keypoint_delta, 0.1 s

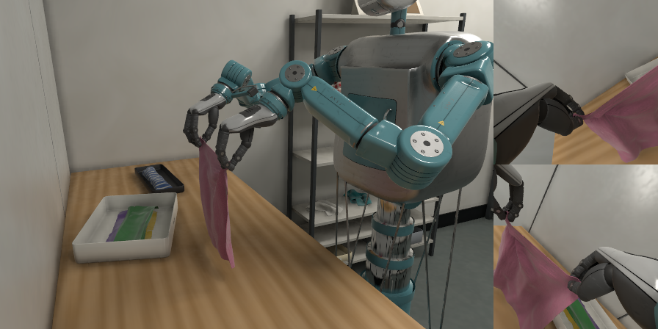R -124 230 981, -9 97 -23, -81 -21 -55, 0, tips 16 45 121, 21 57 124, 4 55 123. L -39 230 775, -23 97 -1, 86 21 46, 0, tips 14 -46 122, 23 -57 125, 4 -49 122. Base. Camera 532, -1 29 96, 100 2 0

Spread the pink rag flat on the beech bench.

R500500500500500499500500499t501514493i499486494m500497498 L500500499t504483492i497517493m500501499 B499455499
